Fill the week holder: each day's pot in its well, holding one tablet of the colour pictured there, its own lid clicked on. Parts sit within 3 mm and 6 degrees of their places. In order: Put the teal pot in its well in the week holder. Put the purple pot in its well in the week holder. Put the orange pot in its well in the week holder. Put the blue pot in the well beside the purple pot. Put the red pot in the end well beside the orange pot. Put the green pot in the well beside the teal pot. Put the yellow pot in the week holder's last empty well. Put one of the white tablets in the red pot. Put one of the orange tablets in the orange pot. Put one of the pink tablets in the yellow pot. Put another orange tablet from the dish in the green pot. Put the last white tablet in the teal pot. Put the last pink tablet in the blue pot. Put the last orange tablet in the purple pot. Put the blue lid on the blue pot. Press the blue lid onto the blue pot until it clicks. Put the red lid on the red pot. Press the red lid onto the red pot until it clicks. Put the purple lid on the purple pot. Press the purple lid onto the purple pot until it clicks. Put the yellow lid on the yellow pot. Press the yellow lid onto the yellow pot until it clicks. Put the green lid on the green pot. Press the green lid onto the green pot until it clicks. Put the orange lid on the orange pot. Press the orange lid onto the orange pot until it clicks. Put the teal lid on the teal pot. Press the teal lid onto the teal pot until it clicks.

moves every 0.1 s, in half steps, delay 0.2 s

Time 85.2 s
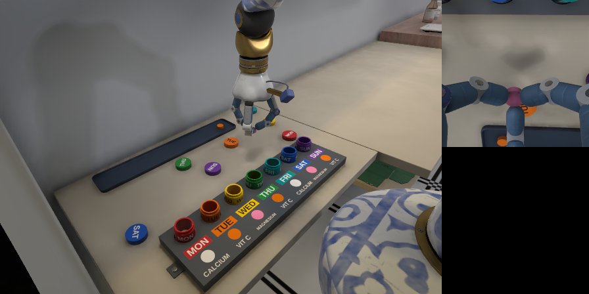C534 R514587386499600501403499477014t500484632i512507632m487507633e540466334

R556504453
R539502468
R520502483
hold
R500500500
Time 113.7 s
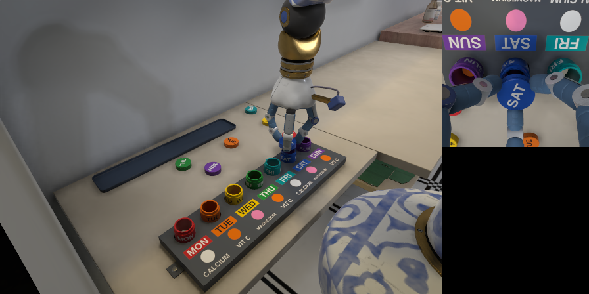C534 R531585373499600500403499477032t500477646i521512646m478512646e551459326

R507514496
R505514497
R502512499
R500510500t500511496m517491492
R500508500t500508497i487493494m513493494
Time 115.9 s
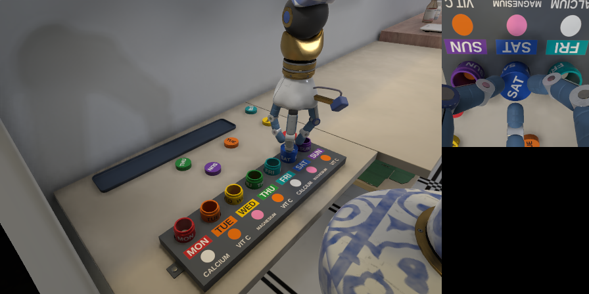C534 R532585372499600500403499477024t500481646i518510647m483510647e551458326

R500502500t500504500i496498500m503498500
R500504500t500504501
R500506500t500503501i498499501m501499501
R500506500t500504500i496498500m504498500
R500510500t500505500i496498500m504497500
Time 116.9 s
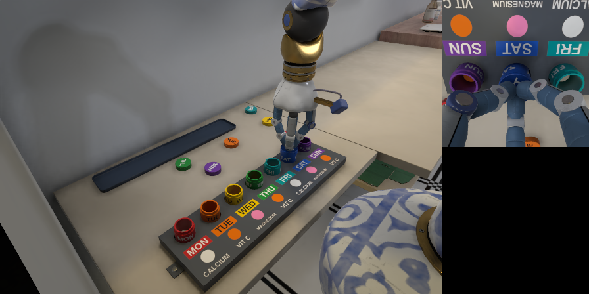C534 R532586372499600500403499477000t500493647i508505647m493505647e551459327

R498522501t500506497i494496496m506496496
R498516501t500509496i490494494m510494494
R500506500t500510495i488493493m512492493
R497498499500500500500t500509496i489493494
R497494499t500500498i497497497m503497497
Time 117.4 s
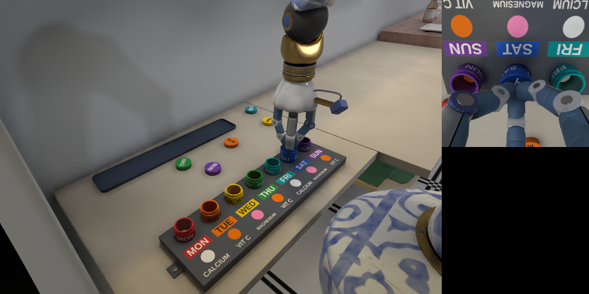C534 R532586372500600500403500477000t500494646i507504646m494504646e551459327

R500494500t500486500i510506500m489505500
Rt500478500i520511500m480511500
R500502500t500479501i519511501m480512501
R500506500t500486500
R500510500t500494500
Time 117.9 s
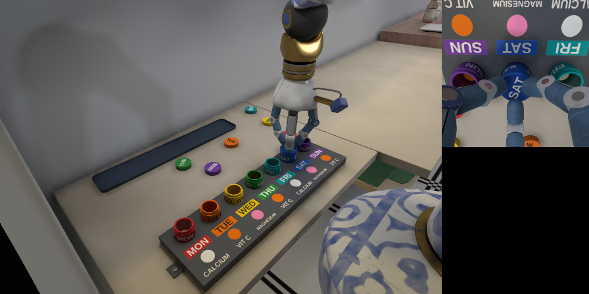C534 R532586372500600500403500477033t500474647i521512646m479512646e551459326

R500512500
R500514500t500503500i498499500m503498500
R500512500t500505500i496498500m504497500
R500508500t500505500m504497500
Rt500503499i497498499m504498499
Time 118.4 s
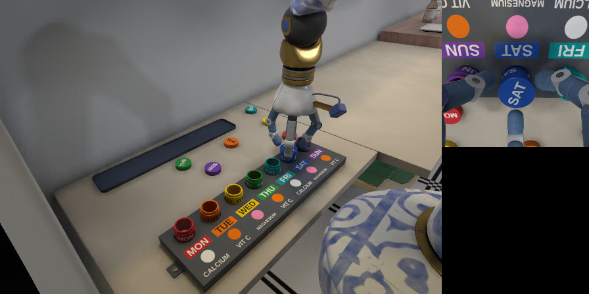C534 R532589372500600500403500477043t500470647i526515646m474515647e550460328

Rt500506498i492496497m508496497
Ri492496497m508496497
Rt500507498i489494496m511494496
hold
R500492500m510495496
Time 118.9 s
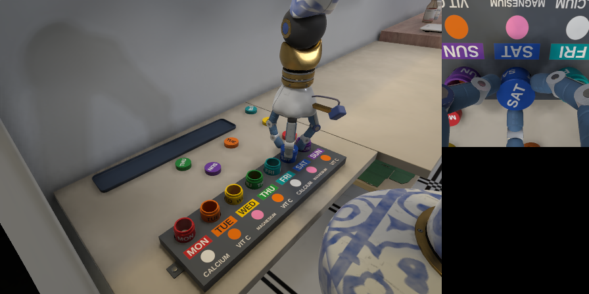C534 R532589372499600500403500477034t500475646i522512646m478512646e550460329

R500486500
hold
Ri490496496
R500500500
hold
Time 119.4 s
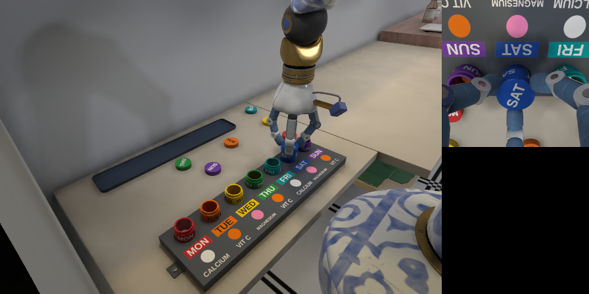C534 R532588372499600500403499477033t500475646i522512646m478512646e551459327

hold
R499506498
R499512498t500505498i493496497m507496497
R499510498t500502499i497499499m503499499
R500506500t500499500i501500500m499500500
Rt500499500i501501500m499501500
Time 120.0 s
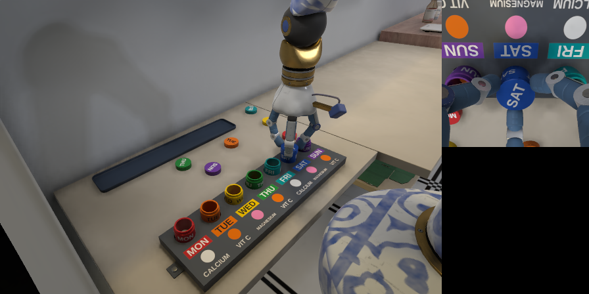C534 R532589372500600500403500477034t500475646i522512646m478512646e550460328

R500500500t500498500i501501500m499501500
Rt500497500i502501500m498501500
Rt500496500i503502500m497502500
Rm497502500
R500496500t500497500m497502500
R500480500i502501500
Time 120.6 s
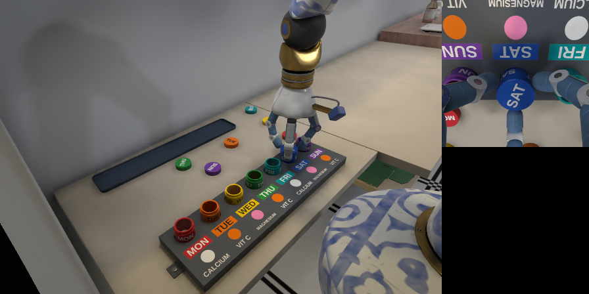C534 R532589372499600500403500477043t500470646i526514646m474514646e550460329

R502464503
R507462522
R513468546
R519484575
R524500596m500501500
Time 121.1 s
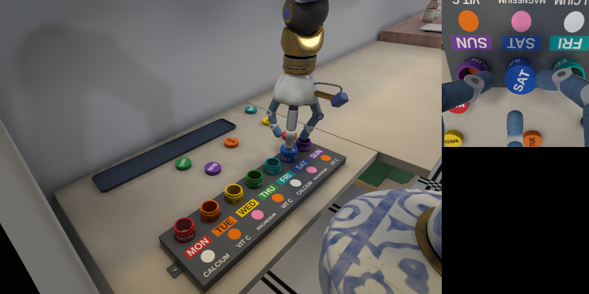C534 R533582377499600500403499477047t500469646i528515646m473515646e553458326

R527522599
R524540587
R516544563502500499500
R510538539
R503524517
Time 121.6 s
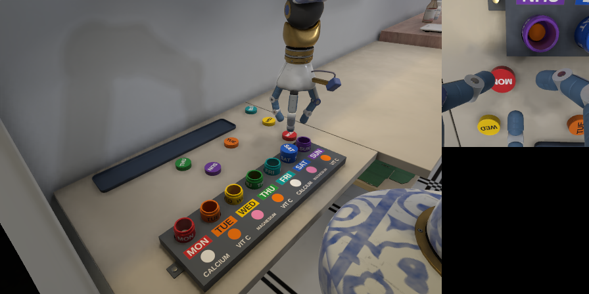C534 R538588399500600499403499477047t500469646i528515646m473516646e551468343

R500508504
hold
hold
R500510500
R501522502
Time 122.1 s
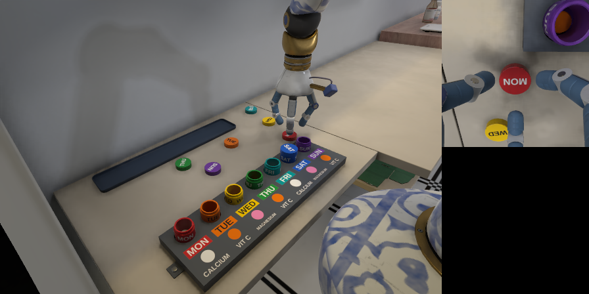C534 R539591402500600500403500477047t500469646i528515646m473516646e551471346

R501528502
R500528500t500501500i498500500m502499500
R500522500t500504500i497499500m504498500
R500514500t500504501e489508505
Rt500504501i497498501m504498501e491502501
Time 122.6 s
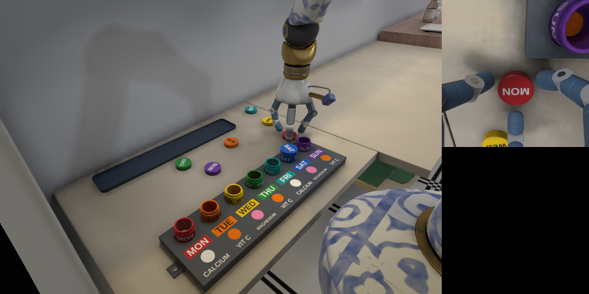C534 R539598402500600500403500477044t500470646i526515646m474515646e550474349

Rt500504500i497498500m504497500
Rt500505500i496498500m504497500
Rt500505500i496498500m505497500
R499496498t500502499i497498499m503498499
R497480495t500507497i491494496m510494496
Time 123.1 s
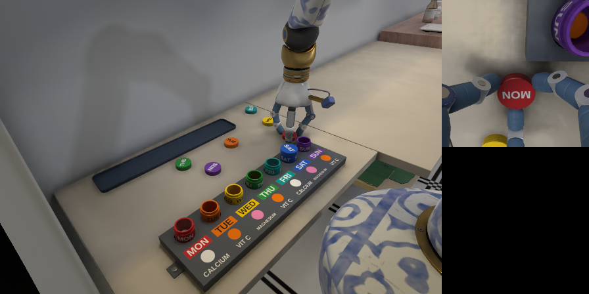C534 R539598402500600500403500477036t500475647i523514647m478513647e549474349

R491462489t500512495i485491493m516491492
R474446467t500513494i484491492m517490491
R455440443m516491492
R442452426
R434470417
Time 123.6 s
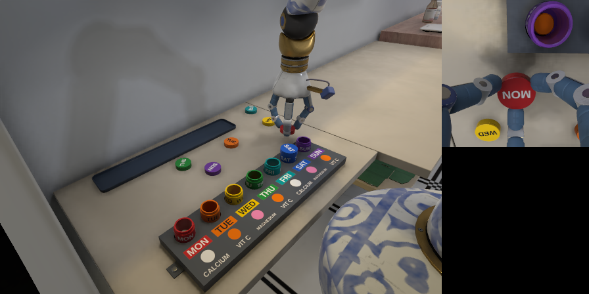C534 R534588395500600500403500477032t500476646i522512646m480512646e549467340

R430486414
R428496411
R429500413
R429500413
R429500410
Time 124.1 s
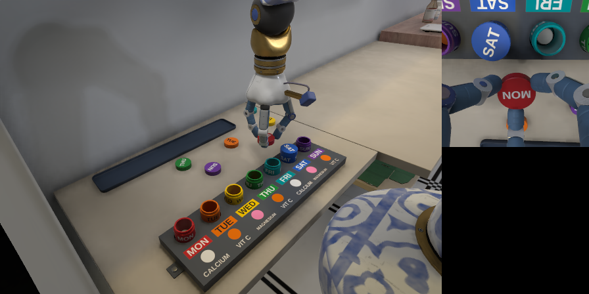C534 R517584374500600501403500477032t500477646i522512646m480512646e545461327

R428500411
R429500413
R429502413
R429502410i483492492e471504457
R429502410
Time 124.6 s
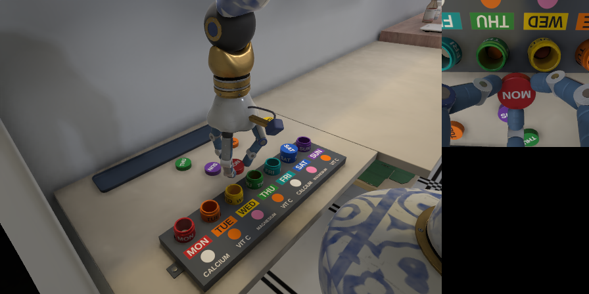C534 R499584350500600501403501477032t500477646i522512646m480512646e539459316

R429502413
R433502419
R447502434
R463500452
R482500476
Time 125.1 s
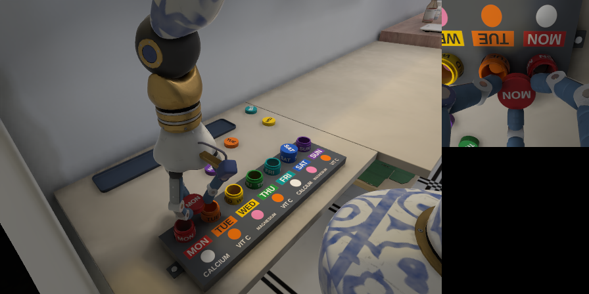C534 R480585326501600500403501477032t500477646i522513646m480512646e530462304

hold
R500500500
hold
R501502502
R504508500
R506516499
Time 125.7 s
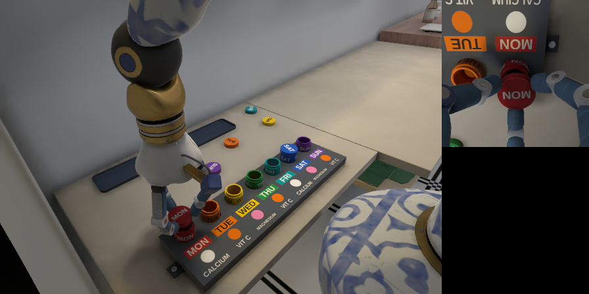C534 R477585322500600500403500477032t500477646i522513646m480512646e529462303

R504516500
R503512501
R500508500
R500508500t500509497i487494495m512493495
R500506500t500503499i496498499m504498499
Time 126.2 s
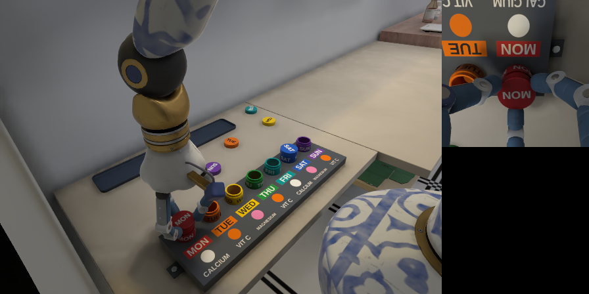C534 R478588323500600500403500477032t500477646i522513646m480512646e527463304

Rt500499500i501500500m499500500
Rt500499500i501500500m499501500
Rt500498500i501501500m499501500
Rt500498500i502501500m499501500
Rt500495500i505503500m495503500
Rt500495500
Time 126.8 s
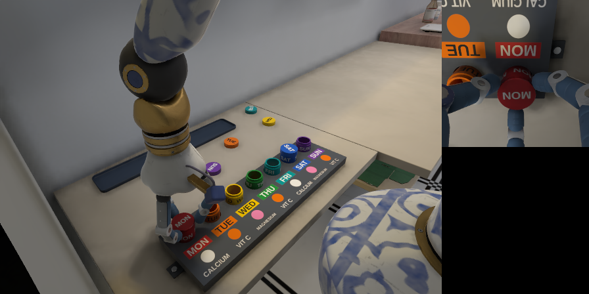C534 R478589322500600500403500477038t500474646i524514646m477514647e527463304

R500500500t500496500i502501500
hold
R501492497m499500500
R501484497t500502500i498499500m503498500
R501480497t500508500i493496500m508495500
